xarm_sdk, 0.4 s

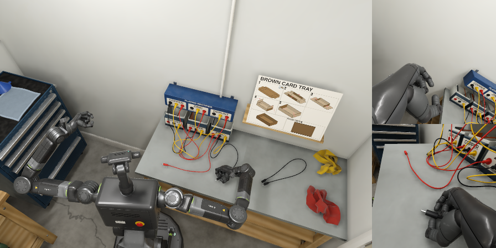R 290 -476 -4, -30 40 -87, 80 60 0, 10, tips 18 30 106, 18 65 107, 6 44 74, -10 40 66, -21 39 60. L 424 259 373, 30 -85 -42, -94 -34 0, 10, tips 17 -29 106, 18 -65 108, 6 -43 74, -10 -40 66, -21 -39 60. Base. Camera -468 -335 1602, 59 5 -81, 7 -100 -1
right.set_servo_cartesian([289.5, -475.6, -3.7, 179.9, -29.8, 126.9])
right.set_gripper_position(85)
right.move_thumb(18.0, 29.5, 106.0)
right.move_index(17.7, 64.5, 107.3)
right.move_middle(6.1, 43.8, 74.3)
right.move_ring(-10.3, 39.9, 66.1)
right.move_little(-21.3, 38.9, 59.5)
left.set_servo_cartesian([424.3, 259.1, 372.8, -180.0, -65.0, -70.4])
left.set_gripper_position(84)
left.move_thumb(17.3, -29.4, 106.2)
left.move_index(17.5, -64.8, 107.7)
left.move_middle(5.8, -43.1, 74.3)
left.move_ring(-9.6, -40.2, 66.2)
left.move_little(-21.0, -39.0, 59.5)
base.move(0.0, 0.0, 0.0)

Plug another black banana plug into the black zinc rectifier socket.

right.set_servo_cartesian([288.3, -475.6, -7.1, 180.0, -30.0, 126.9])
right.set_gripper_position(75)
right.move_thumb(17.1, 32.1, 106.8)
right.move_index(17.8, 62.5, 108.3)
right.move_ring(-10.3, 40.0, 65.9)
right.move_little(-21.1, 38.9, 59.5)
left.set_servo_cartesian([424.4, 258.8, 372.7, -180.1, -65.0, -70.3])
left.move_thumb(17.6, -29.1, 106.1)
left.move_index(17.1, -65.0, 107.6)
left.move_middle(5.7, -43.2, 74.6)
left.move_little(-20.7, -38.9, 59.5)
base.move(0.1, 0.1, 0.0)
